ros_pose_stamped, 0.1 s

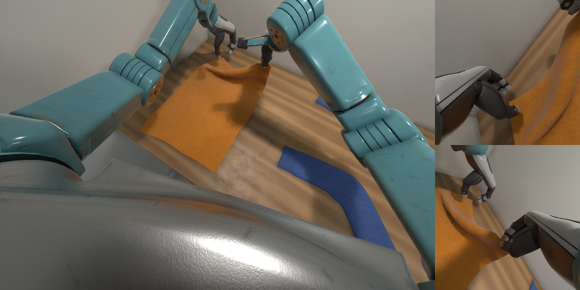R 602 -2 962, 13 -4 -99, 99 10 12, 0, tips 16 43 122, 21 58 125, 4 55 124. L 702 161 901, 0 0 -100, -85 53 0, 40, tips 15 -19 124, 21 -75 126, 4 -74 125. Base. Camera 146 18 1285, 39 12 -91, 30 -96 0
right_pose: {position: {x: 0.6016, y: -0.0016, z: 0.9618}, orientation: {x: 0.672, y: 0.738, z: 0.028, w: 0.061}}
right_gripper: {position: 0.0000}
right_thumb: {thumb_x: 0.0161, thumb_y: 0.0426, thumb_z: 0.1217}
right_index: {index_x: 0.0207, index_y: 0.0584, index_z: 0.1251}
right_middle: {middle_x: 0.0039, middle_y: 0.0553, middle_z: 0.1241}
left_pose: {position: {x: 0.7021, y: 0.1614, z: 0.9014}, orientation: {x: 0.485, y: -0.875, z: 0.000, w: 0.001}}
left_gripper: {position: 0.0400}
left_thumb: {thumb_x: 0.0148, thumb_y: -0.0195, thumb_z: 0.1244}
left_index: {index_x: 0.0213, index_y: -0.0746, index_z: 0.1258}
left_middle: {middle_x: 0.0040, middle_y: -0.0743, middle_z: 0.1249}
base: {forward: 0.0000, left: 0.0000, turn_left: 0.000}

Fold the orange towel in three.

right_pose: {position: {x: 0.6016, y: -0.0017, z: 0.9617}, orientation: {x: 0.672, y: 0.738, z: 0.028, w: 0.061}}
right_thumb: {thumb_x: 0.0182, thumb_y: 0.0604, thumb_z: 0.1138}
right_index: {index_x: 0.0199, index_y: 0.0413, index_z: 0.1181}
right_middle: {middle_x: 0.0043, middle_y: 0.0496, middle_z: 0.1212}
left_pose: {position: {x: 0.7021, y: 0.1614, z: 0.8794}, orientation: {x: 0.485, y: -0.875, z: 0.000, w: 0.001}}
left_gripper: {position: 0.0402}
left_thumb: {thumb_x: 0.0150, thumb_y: -0.0197, thumb_z: 0.1243}
left_middle: {middle_x: 0.0040, middle_y: -0.0738, middle_z: 0.1256}
base: {forward: -0.0001, left: 0.0000, turn_left: 0.000}
